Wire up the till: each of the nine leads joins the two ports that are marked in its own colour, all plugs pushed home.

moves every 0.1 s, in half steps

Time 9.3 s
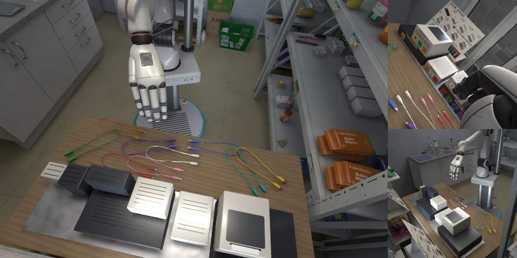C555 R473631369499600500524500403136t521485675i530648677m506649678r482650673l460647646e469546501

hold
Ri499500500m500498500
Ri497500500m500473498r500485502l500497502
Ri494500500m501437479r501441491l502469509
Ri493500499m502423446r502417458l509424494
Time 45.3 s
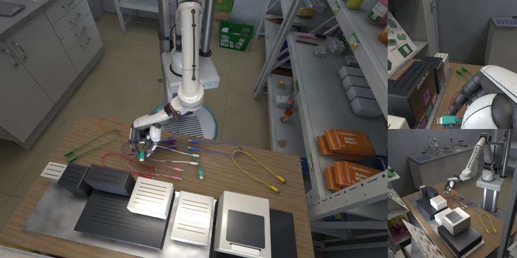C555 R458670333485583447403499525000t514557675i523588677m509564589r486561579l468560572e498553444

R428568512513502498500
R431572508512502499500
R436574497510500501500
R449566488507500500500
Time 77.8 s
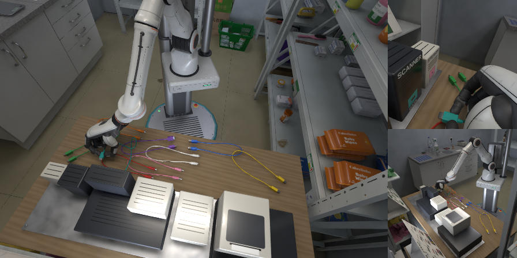C555 R409695342492592462402499518001t523551653i526582657m509564589r485561580l469559572e475563430

R476508463
R493500476
Rt505523489i505475484
Rt505520491i505477486r500501499
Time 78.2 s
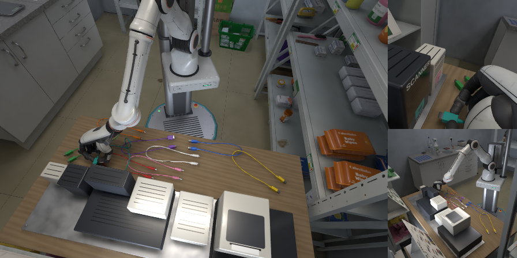C555 R405697336490592461402498520001t523551653i526582657m509564589r485561580l469559572e473566426

Rt505516494i504481489m500501498r500502498l500501498
Rt504512496i503485491r500502497
Rt503510497i501486492r500501499l500501499
R503498501m500499501l501500501
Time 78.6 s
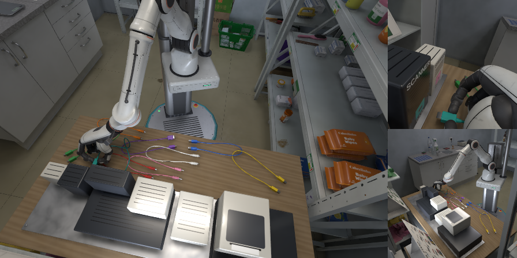C555 R405697336490591461402498520002t526550654i529582657m509565587r486562577l468560570e473566426

hold
R503496501
Ri501487492m500500501r500499501l501499501
hold
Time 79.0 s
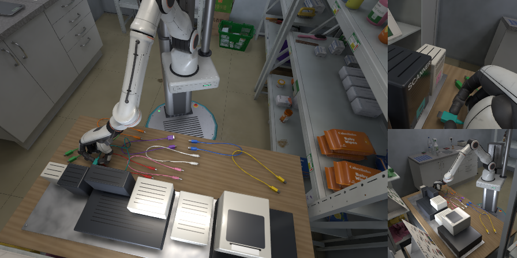C555 R406697336490591461402498520002t526550655i527582657m509564588r486562579l468560571e473566426

hold
hold
hold
R497498485500496500500
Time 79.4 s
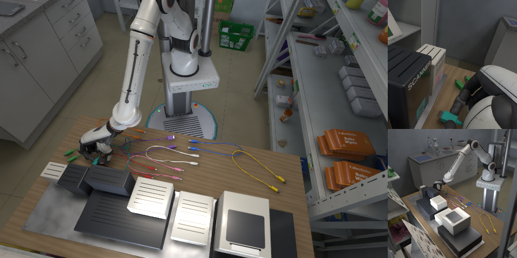C555 R406697336490591461402498520002t526550655i526582656m509564589r486561579l469559572e473566426

R494496470500492500500
R493496464499492498500
R493496468499492498500t501511496
R497496481
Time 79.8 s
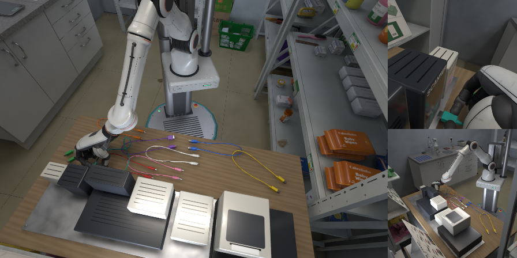C555 R405696330493592460401499515002t526550655i526582656m509564589r486561579l469559572e472569424

Rt501514494i503485491
Rt501511496i503487493
hold
hold
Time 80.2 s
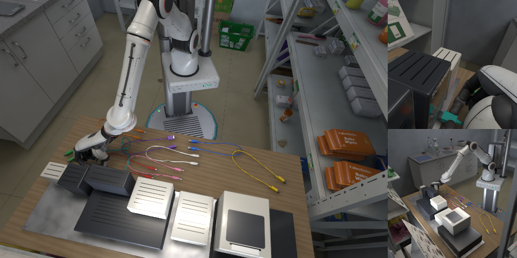C555 R404696328493591460401499514002t526550655i526582657m509564589r486561579l469559572e472569424

R501496502i502487492
R501496502500498500500
R502496499
R499496496
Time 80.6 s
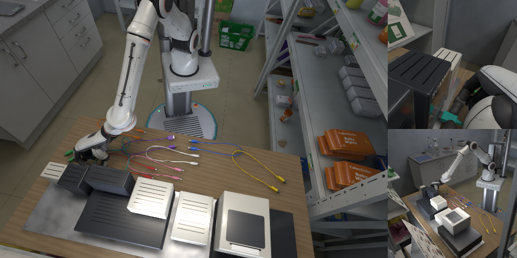C555 R404696328494592460401499513002t526550655i526582656m509564589r486561579l469559572e472569424

R499496496
R499498496
Rt501514494i503484490
Rt501517493i503482489
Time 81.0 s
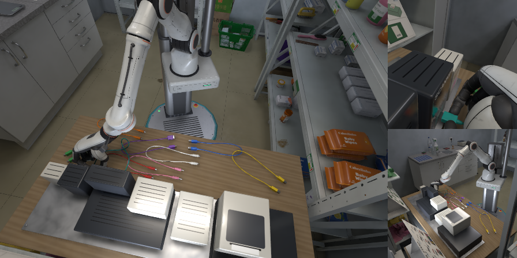C555 R404696327494592460401499513002t526550655i526582656m509564589r486561579l469559572e472569423

Rt502519491i504480487
Rt503522490i505477485
R502498499t504526487i506474482
R502498496497502499500
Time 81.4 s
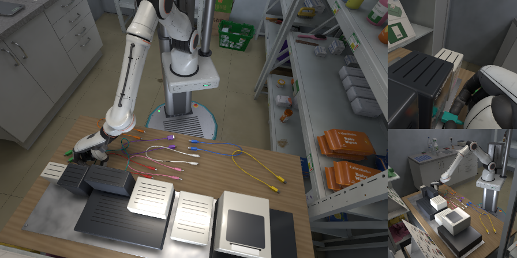C555 R404696327494591460401499513002t525550654i526582656m509564589r486561579l469559572e472569423

R503498493496506501500
R502500489496508501500
R501500487496508501500
R502498489
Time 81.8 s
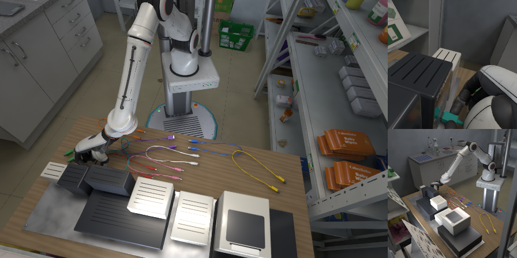C555 R404697326492590458402499518002t525550654i526582656m509564589r486561579l469559572e472571422

R502496492498500501500
hold
hold
R501496490
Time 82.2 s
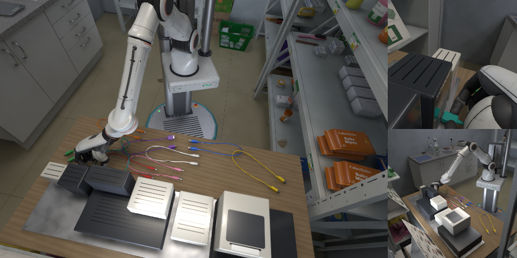C555 R404696326491590457402499519002t525550654i526582656m509564589r486561579l469559572e472571422

R501496490503500501500
R501494487504500499500
R501494487504498499500
hold
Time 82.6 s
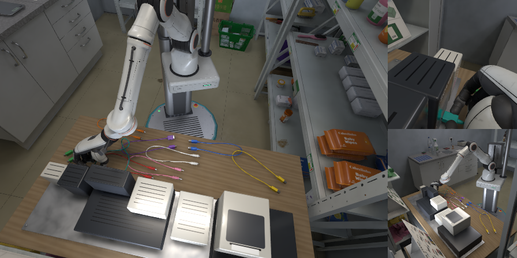C555 R404696325492591460402499519002t525550654i526582656m509564589r486561579l469559572e472571421

hold
hold
hold
R501496490
R499496488
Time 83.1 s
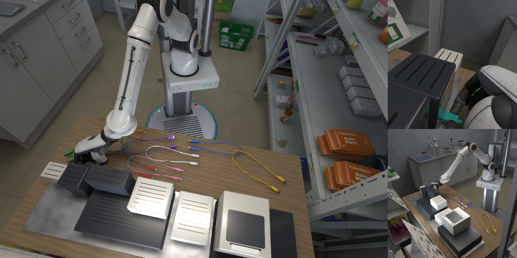C555 R404696325492591460402499518002t525550654i526582656m509564589r486561579l469559572e472571421

hold
hold
R502496496t502513495i503485492
R502498499t500499500i500499500
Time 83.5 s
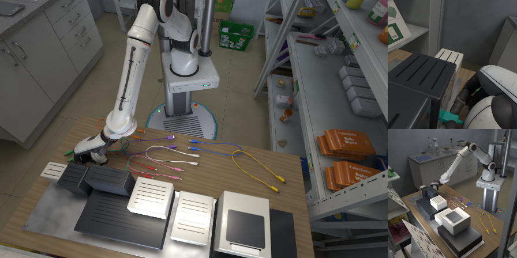C555 R404696325492591460402499518002t524550654i526582657m509564589r486561579l469559572e472571421

Ri500501500
R502498499t500498500i500502500
Rt500498500
Rt500497500i500502500
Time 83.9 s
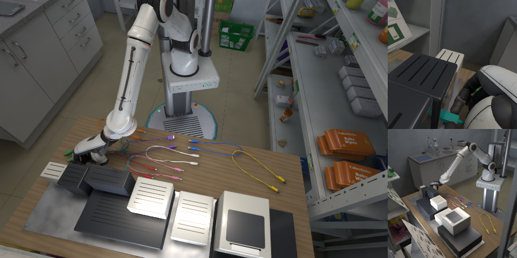C555 R404696324492591460402499518005t524548654i525585657m509564589r486561579l469559572e472571421

Rt500495500i499506499m500498506r500497504l501498504
Ri499507499m500497510r500496505
Ri499504500m500497511r500497510l501497508
Rm500500509l500499505
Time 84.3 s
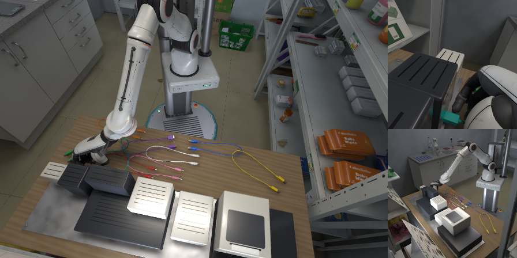C555 R404696324492591460402499518012t524543654i524592656m509561598r486557585l469557577e472571421

Ri500499500m500501506r500499505l500499503
Rm500500503r500500503l501500502
Rm500500502r500500503l501500502
Rr500500503l501500502
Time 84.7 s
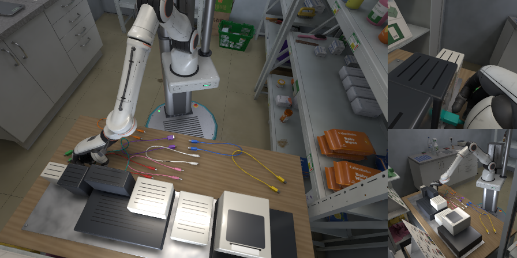C555 R404696325492591460402499518012t524543654i524591656m509561604r486557592l470556581e472571421

R501498504r500500502l500500503
hold
hold
hold
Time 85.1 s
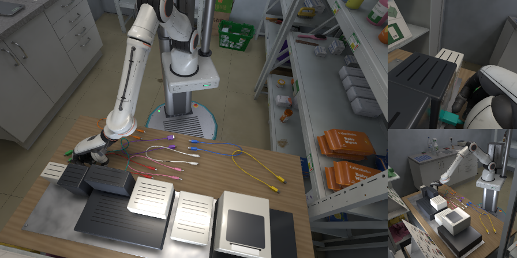C555 R404696325492591460402499518012t524543654i524591656m509561605r486557594l469556584e472571421

R503478519500502500500t500501500i500499500
R509460535t501506498i501493497m500501498r500500498l501500498
R521448546507496493500t500501500i500498500m500501501r499500500l501500500
R534450547516488487500t501507498i501493498m500500498r500501498l501500498
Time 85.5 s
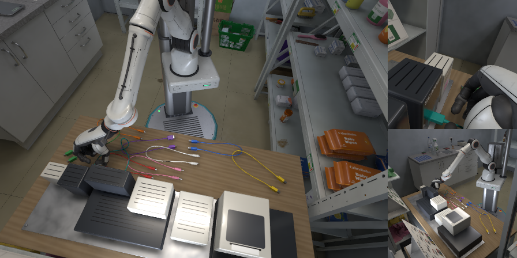C555 R407688332495593463401501517007t524546653i525588656m509562604r486557593l470556584e474565427

R542460537519482482500t500498501i500501501m500500502r500500501l500500501
R547476527522480478500t500502499i500497499m500500499r500500499l500500499
R548486518518478476500t499496502i499503502m499500502r500500501l500499502
R548490511515474476500t500498501r500500501
